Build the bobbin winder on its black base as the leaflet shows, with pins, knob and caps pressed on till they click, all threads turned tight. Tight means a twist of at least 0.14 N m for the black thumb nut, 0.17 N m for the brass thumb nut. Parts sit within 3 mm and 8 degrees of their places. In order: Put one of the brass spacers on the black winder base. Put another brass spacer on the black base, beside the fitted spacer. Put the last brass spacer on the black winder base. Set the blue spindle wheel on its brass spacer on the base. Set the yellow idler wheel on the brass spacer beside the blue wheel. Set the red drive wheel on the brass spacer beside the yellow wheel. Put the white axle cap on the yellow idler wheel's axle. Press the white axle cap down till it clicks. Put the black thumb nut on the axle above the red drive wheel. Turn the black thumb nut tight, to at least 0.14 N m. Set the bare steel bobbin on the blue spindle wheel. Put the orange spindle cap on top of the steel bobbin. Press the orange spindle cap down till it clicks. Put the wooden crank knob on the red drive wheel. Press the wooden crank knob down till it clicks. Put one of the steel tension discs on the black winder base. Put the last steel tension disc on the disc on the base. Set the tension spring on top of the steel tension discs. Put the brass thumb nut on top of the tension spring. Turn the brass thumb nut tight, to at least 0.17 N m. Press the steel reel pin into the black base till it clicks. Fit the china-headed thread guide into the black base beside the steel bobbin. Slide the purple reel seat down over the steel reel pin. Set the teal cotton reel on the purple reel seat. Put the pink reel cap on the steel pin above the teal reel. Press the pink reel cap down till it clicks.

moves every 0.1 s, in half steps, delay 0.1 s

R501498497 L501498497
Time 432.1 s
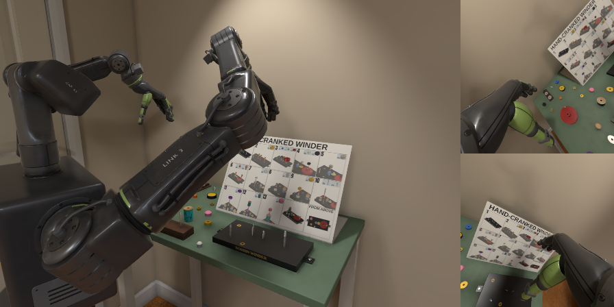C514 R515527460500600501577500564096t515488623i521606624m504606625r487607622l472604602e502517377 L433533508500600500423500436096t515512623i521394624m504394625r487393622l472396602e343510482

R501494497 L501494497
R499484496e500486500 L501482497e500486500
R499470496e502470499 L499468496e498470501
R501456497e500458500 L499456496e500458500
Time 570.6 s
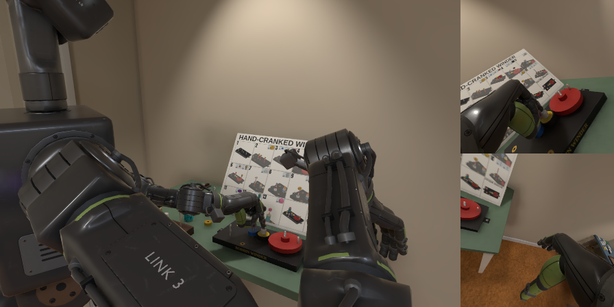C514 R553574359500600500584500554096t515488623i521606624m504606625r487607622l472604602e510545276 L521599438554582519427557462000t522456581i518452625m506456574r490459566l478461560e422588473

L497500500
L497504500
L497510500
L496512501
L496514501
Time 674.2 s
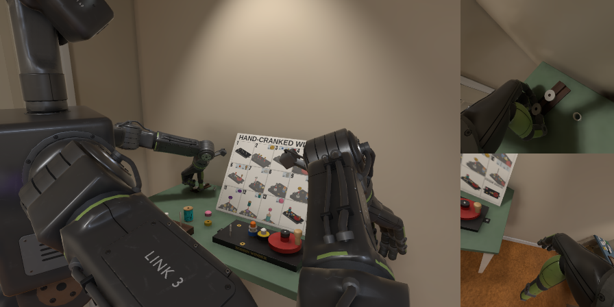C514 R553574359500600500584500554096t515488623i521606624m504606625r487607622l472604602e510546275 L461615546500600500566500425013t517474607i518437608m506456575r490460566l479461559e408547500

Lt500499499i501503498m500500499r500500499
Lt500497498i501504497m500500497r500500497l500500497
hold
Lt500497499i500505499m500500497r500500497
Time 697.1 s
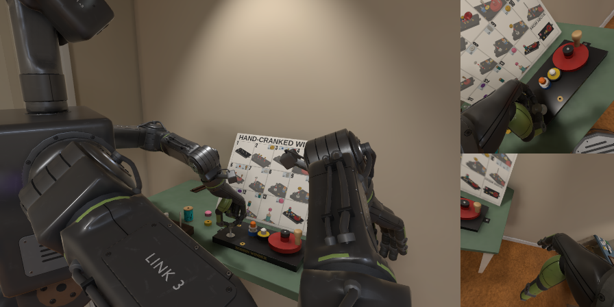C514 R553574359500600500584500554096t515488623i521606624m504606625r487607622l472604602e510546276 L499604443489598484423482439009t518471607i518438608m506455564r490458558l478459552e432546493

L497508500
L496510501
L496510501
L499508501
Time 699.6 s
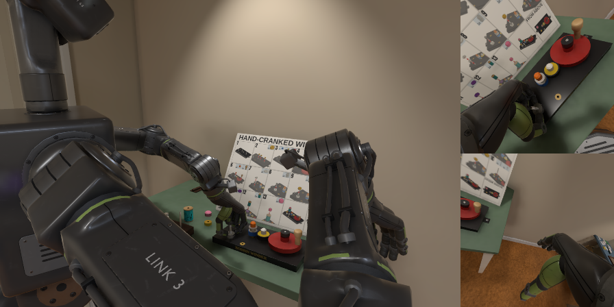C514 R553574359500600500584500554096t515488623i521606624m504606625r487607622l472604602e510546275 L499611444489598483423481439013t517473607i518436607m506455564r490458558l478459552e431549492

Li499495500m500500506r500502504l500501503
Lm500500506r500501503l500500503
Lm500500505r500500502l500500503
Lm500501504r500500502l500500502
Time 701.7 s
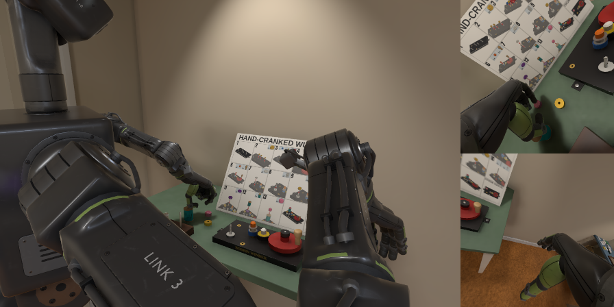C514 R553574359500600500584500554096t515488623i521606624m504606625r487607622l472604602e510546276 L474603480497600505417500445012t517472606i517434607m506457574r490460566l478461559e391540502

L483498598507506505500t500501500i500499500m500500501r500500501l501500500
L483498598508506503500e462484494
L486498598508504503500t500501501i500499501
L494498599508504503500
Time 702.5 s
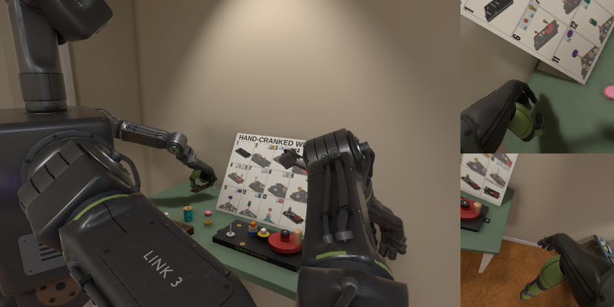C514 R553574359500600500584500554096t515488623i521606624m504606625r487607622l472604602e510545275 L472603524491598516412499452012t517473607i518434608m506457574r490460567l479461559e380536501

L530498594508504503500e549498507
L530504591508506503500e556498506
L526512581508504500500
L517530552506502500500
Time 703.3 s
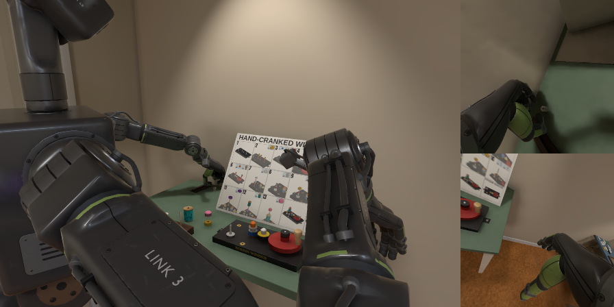C514 R553574359500600500584500554096t515488623i521606624m504606625r487607622l472604602e510545275 L481610550488597523410500456012t517473607i518434608m506457574r490460567l479461559e397539502

hold
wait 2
L500498497
hold
hold
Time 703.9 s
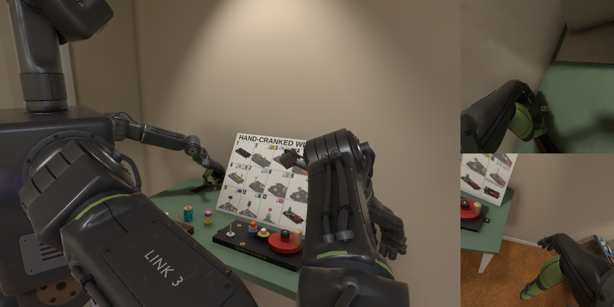C514 R553574359500600500584500554096t515488623i521606624m504606625r487607622l472604602e510545275 L481610549488597523410500456012t517473607i518434608m506457574r490460567l479461559e397539502

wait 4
L499500499
L500504497
L500508497
L499510499
L499510499
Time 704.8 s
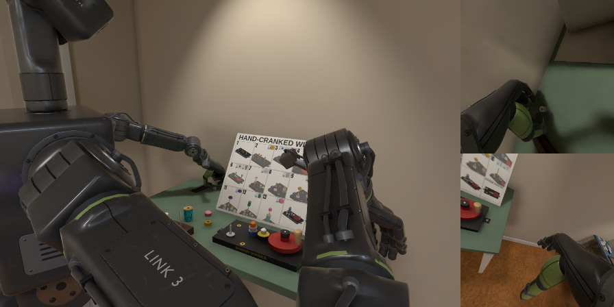C514 R553574359500600500584500554096t515488623i521606624m504606625r487607622l472604602e510545275 L481611549488597523410500456012t517473607i518434608m506457574r490460567l479461559e398539502

L499508499499500499500
L499508499
L499508499
L499510499
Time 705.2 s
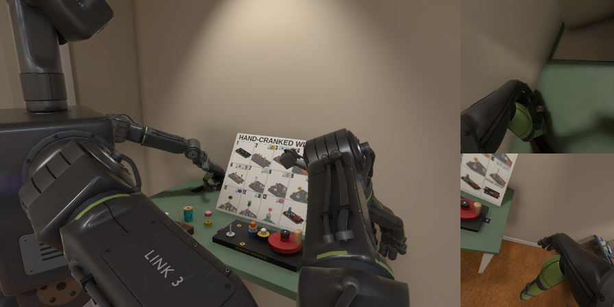C514 R553574359500600500584500554096t515488623i521606624m504606625r487607622l472604602e510545275 L481614549489597523410500456012t517473607i518434608m506457574r490460567l479461559e398540502

L499510499
L499508499
L499508499
L499510499
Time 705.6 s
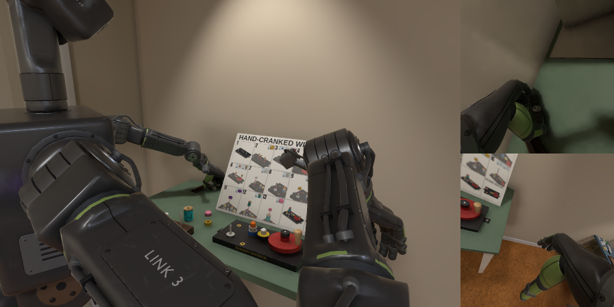C514 R553574359500600500584500554096t515488623i521606624m504606625r487607622l472604602e510545275 L481616549489597523410500456012t517473607i518434608m506457574r490460567l479461559e399541502

L499496499
hold
hold
hold
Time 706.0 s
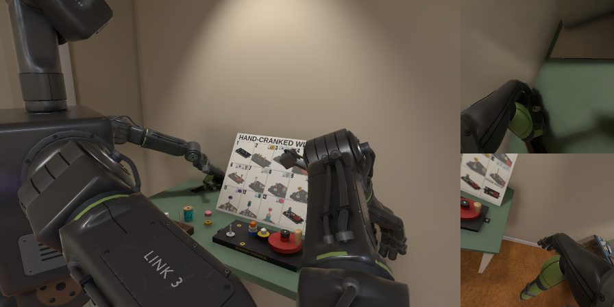C514 R553574359500600500584500554096t515488623i521606624m504606625r487607622l472604602e510545275 L482616549489597523410500456012t517473606i518434608m506457574r490460567l479461559e399541502

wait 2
L497498500
L497500500
L496500498t500495500i500505500
L496500498
Li500505500
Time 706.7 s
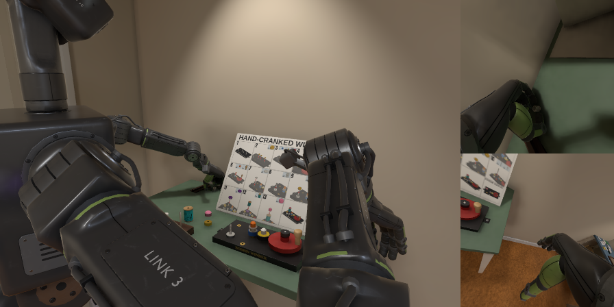C514 R553574359500600500584500554096t515488623i521606624m504606625r487607622l472604602e510545275 L481616549489597523410500456011t517472607i518435608m506457574r490460567l479461559e398541502

Lt500498500i500505500
Li500505500
Lt500498500i500505500
Lt500497500i500505501
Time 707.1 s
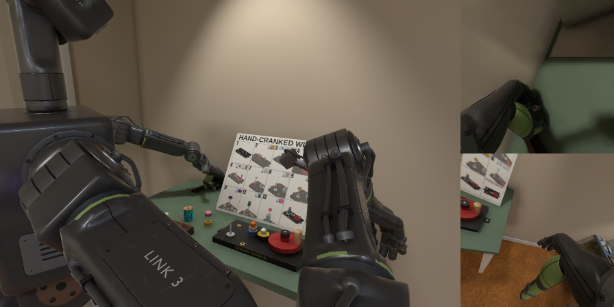C514 R553574359500600500584500554096t515488623i521606624m504606625r487607622l472604602e510545275 L481616549489597523410500456003t517467607i518441608m506457574r490460567l479461559e398541502

Lt500500499i500500501
Lt501499498i501502499m500500499r500500498
Lt501497498i501503498m500500497r500500497l500500497
hold
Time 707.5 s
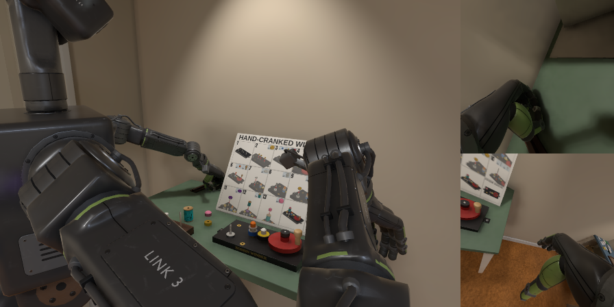C514 R553574359500600500584500554096t515488623i521606624m504606625r487607622l472604602e510545275 L481616549489597523410500456002t517467606i519443608m506457574r490460566l479461559e398541502

Lt500496499i500504499m500500497r500500497
L499500499m500500497r500500497l500500498
Lm500500497r500500497l501499498
Lm500500497r500500497l501499498
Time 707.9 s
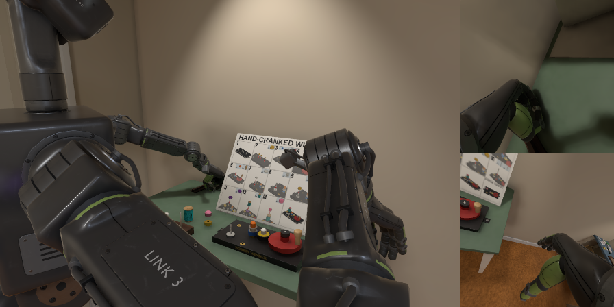C514 R553574359500600500584500554096t515488623i521606624m504606625r487607622l472604602e510545275 L481616549489597523410500456001t517466606i519444608m507457570r490460562l479461556e398541502

L499494499i501504498m500500497r500500497l500499498
L499482499
L498466494m500499498r499499498l500499498
L489456472501504499500t500498499i500502499r499498500l500499500
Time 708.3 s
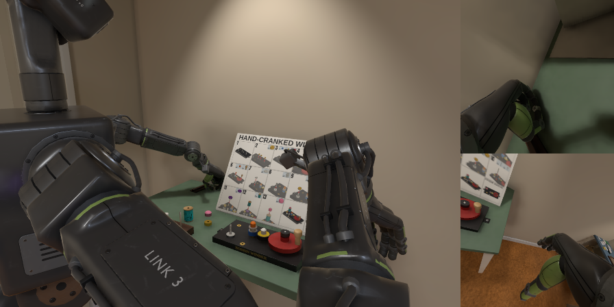C514 R553574359500600500584500554096t515488623i521606624m504606625r487607622l472604602e510545275 L481615549489597523410500456001t517466606i519444608m507457567r491460559l479460553e398541502

L481456445500510500500m500499500l500500501
L472468420500516500500t501498499m500500501r500499501
L469484405500520500500m500500502r500500501
L466492399500520500500
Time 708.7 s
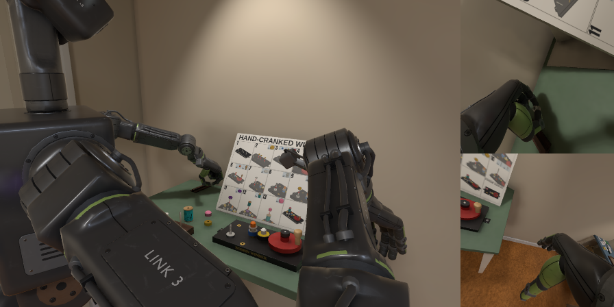C514 R553574359500600500584500554096t515488623i521606624m504606625r487607622l472604602e510545275 L478607538491597524407500462001t517466606i518443608m507456566r490458559l478459554e388537502

L468492395499520501500i500503498
L472492394499520501500t500497499i501504498m500500499
L481492394499522501500t500496499r500499499l501500499
L495492395499522501500m500500498r500499498
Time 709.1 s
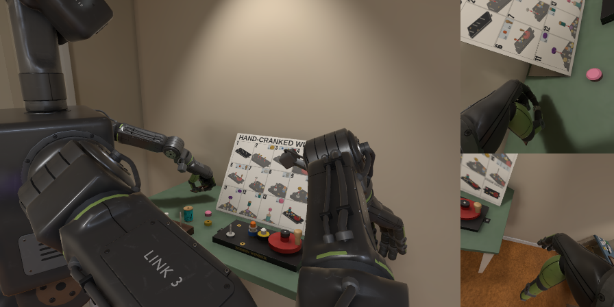C514 R553574359500600500584500554096t515488623i521606624m504606625r487607622l472604602e510545276 L471606516494597525403500477001t518466606i519444608m507456567r490459560l478459554e377537500

L510492394500520500500e517498504
L518492393500520500500m500500498
L518492393499520501500l500499499
L516492395499520501500
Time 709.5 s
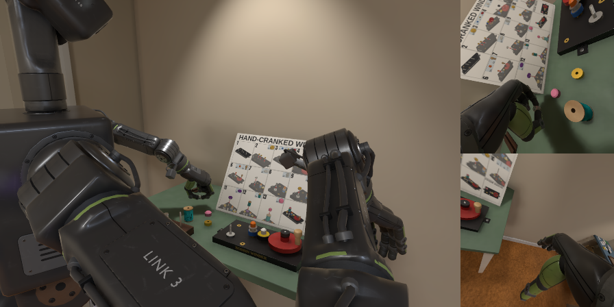C514 R553574359500600500584500554096t515488623i521606624m504606625r487607622l472604602e510546276 L472604494498596527400500492001t517466607i519444608m507456565r490458558l479459553e378537501

L516492395500520500500t500498499i500503499m500500501l500500501
L519490395500520500500m500500502r500501501
L524490398500522500500m500500503r500501502e572510506
L541492407497522500500l501501501e591504500
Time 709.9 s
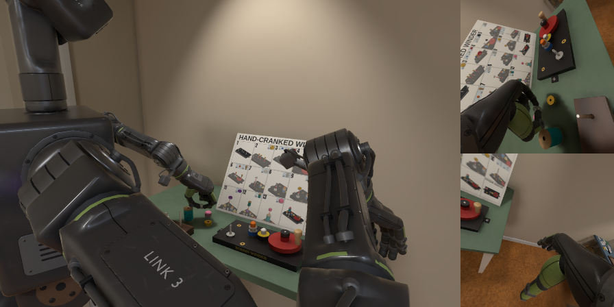C514 R553574359500600500584500554096t515488623i521606624m504606625r487607622l472604602e510546276 L476603471502596527400500507002t517466607i519444608m507456565r490458558l478459553e389539502

L557492417497522500500
L572490428500520500500
L579490438500520500500
L568492450500516500500
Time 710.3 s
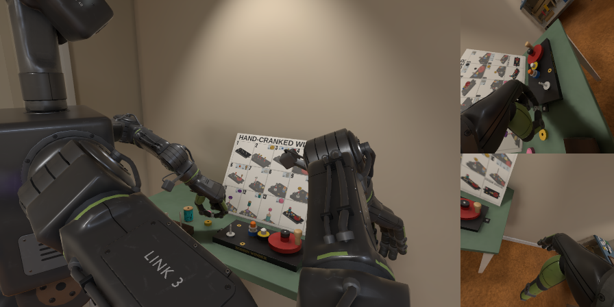C514 R553574359500600500584500554096t515488623i521606624m504606625r487607622l472604602e510545276 L488601452505597526403499523002t517466607i519444608m507456567r490459560l479460554e410541501

L549494465501512499500
L524494482500506497500
hold
hold
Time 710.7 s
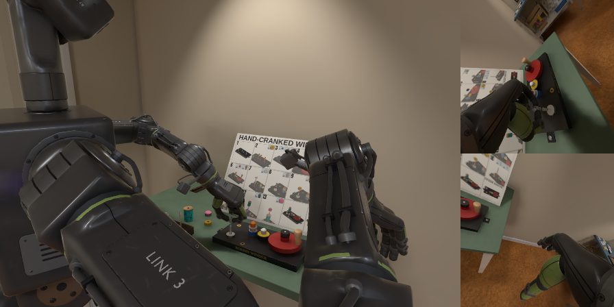C514 R553574359500600500584500554096t515488623i521606624m504606625r487607622l472604602e510545275 L500600444508596526405499532002t517466607i519444608m507456567r490459560l479460554e423541497

hold
hold
hold
L496500501
hold
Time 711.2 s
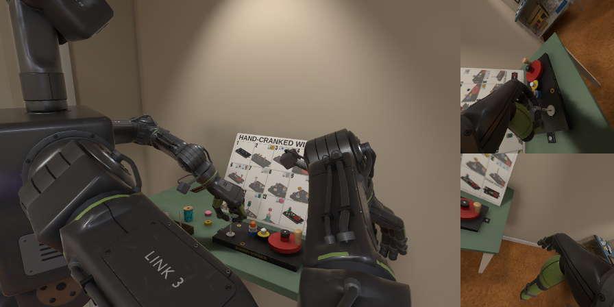C514 R553574359500600500584500554096t515488623i521606624m504606625r487607622l472604602e510545275 L500600444508596525405500532002t517466607i519444608m507456567r490459560l479460554e423541497

hold
hold
L499498501
hold
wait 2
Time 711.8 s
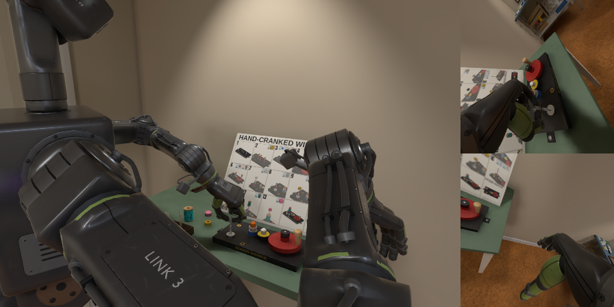C514 R553574359500600500584500554096t515488623i521606624m504606625r487607622l472604602e510545275 L500600444508596525405500532002t517466607i519444608m507456567r490459560l479460554e423541498

L497500500497500500500
L497504500494500500500
L499508501492500500500
L499510501e494500502
L497508500497500500500
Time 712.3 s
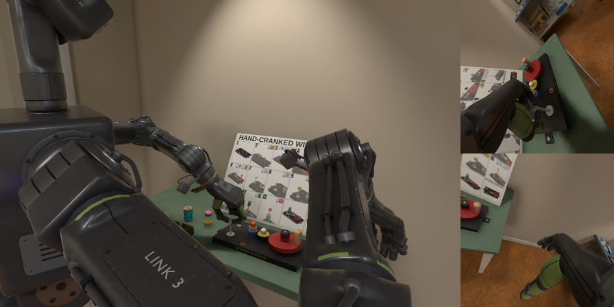C514 R553574359500600500584500554096t515488623i521606624m504606625r487607622l472604602e510545275 L500601444508597522405501532002t517466607i519444608m507456567r490459560l479460554e422542498

L499504499
L497506500
L497508500
L497508500
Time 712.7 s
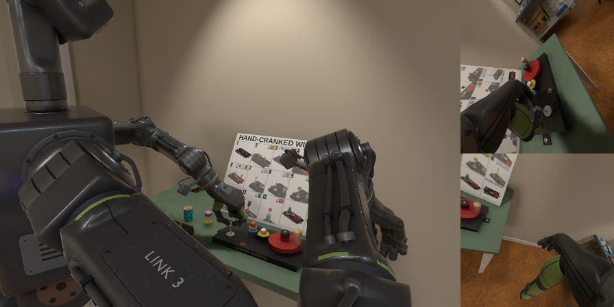C514 R553574359500600500584500554096t515488623i521606624m504606625r487607622l472604602e510545275 L500603444508598520405501532002t517466607i519444608m507456567r490459560l479460554e422543498

L497508500
L499510501
L499510501
L497508500
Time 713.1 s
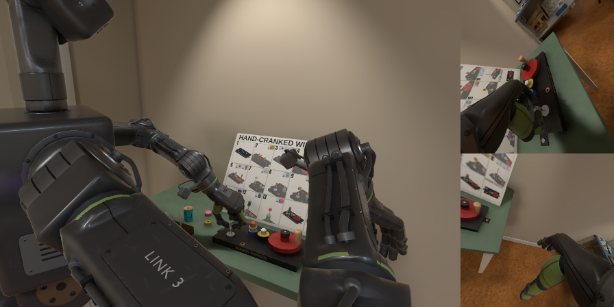C514 R553574359500600500584500554096t515488623i521606624m504606625r487607622l472604602e510545275 L500606444508598520405501532002t517466607i519444608m507456567r490459560l479460554e422544498

L497508500
L497508500
L497508500
L499510501
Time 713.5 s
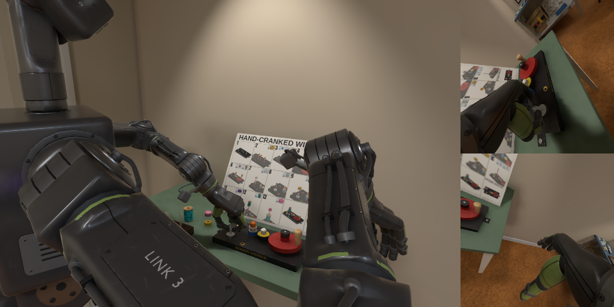C514 R553574359500600500584500554096t515488623i521606624m504606625r487607622l472604602e510545275 L500608444508598520405501532002t517466607i519444608m507456567r490459560l479460554e422545497

L499510501
L497508500
L497498500
hold
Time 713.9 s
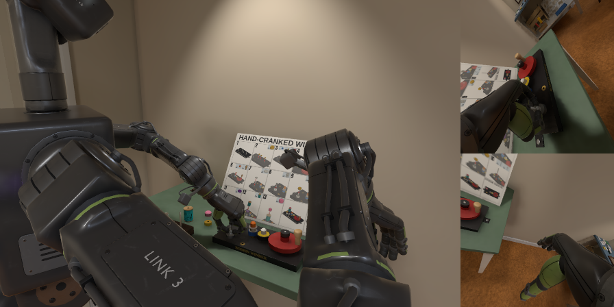C514 R553574359500600500584500554096t515488623i521606624m504606625r487607622l472604602e510545275 L500610444508598520405502532002t517466607i519444608m507456566r490459560l479460554e421547497

hold
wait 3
Li501502499
Lt500499500i500501500
Lt500501500i500499500
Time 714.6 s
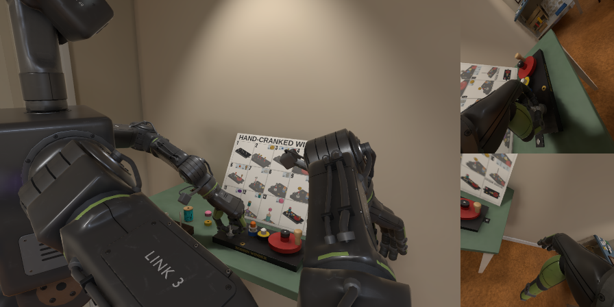C514 R553574359500600500584500554096t515488623i521606624m504606625r487607622l472604602e510545275 L500609444508598520405501532002t517466607i519444608m507456567r490459560l479460554e421546497

Lt500504501i499497500
Lt500506501i499493500
Lt500505500i499493499m500501503r500500502l500500502
Lt500500499m500501506r500500503
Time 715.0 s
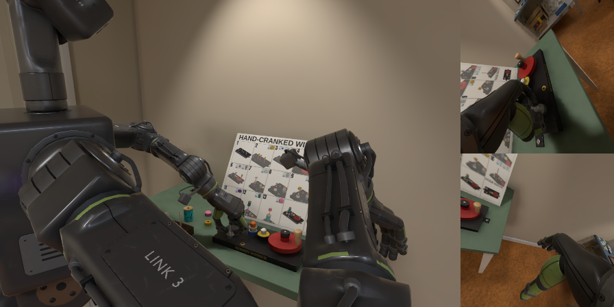C514 R553574359500600500584500554096t515488623i521606624m504606625r487607622l472604602e510545275 L500609444508598520405501532009t517471608i518439608m507456567r490459560l479460554e421546497

Li500499500m499500507r500500503
Lm499499508l500500502
Lr500500502
Lm500499504r500500502l500500502
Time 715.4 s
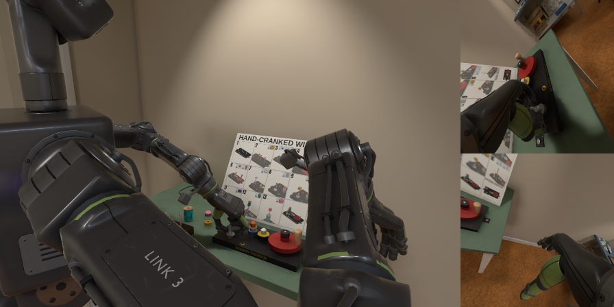C514 R553574359500600500584500554096t515488623i521606624m504606625r487607622l472604602e510545275 L500609444508598520405501532009t517470607i518436608m506456575r490459563l478460557e421546497

hold
Lm500500501r500500502
L497492500r500501501l500501501
L497474500r500501501
L497454503m500500499
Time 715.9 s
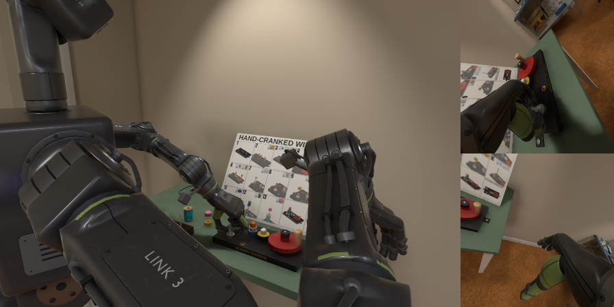C514 R553574359500600500584500554096t515488623i521606624m504606625r487607622l472604602e510545275 L500608444508598520405501532009t517470607i518436608m506456577r490459566l478461559e421546497

L499438501m500500498
L499432501l501500500
L497440500m500500498
L496458501
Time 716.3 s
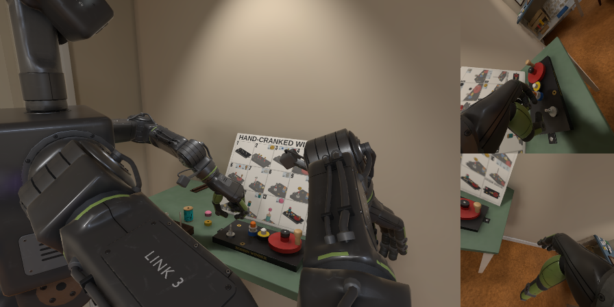C514 R553574359500600500584500554096t515488623i521606624m504606625r487607622l472604602e510545275 L500596444508598520405501532009t517470607i518436608m506456575r490460566l479461559e421540498

L497478500
L499492501
hold
hold
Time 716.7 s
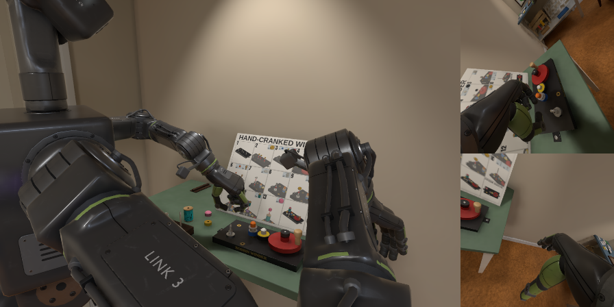C514 R553574359500600500584500554096t515488623i521606624m504606625r487607622l472604602e510545275 L500592444508598520405501532009t517470607i518436608m506456574r490460566l479461559e421537499

hold
Lt501503505i499495507m500500505
Lt501515514i498481515m499495523
Lt501527517i503467516m498472544
Lt498536511i505466508m499449544
Lt498527503i506479501m501443526
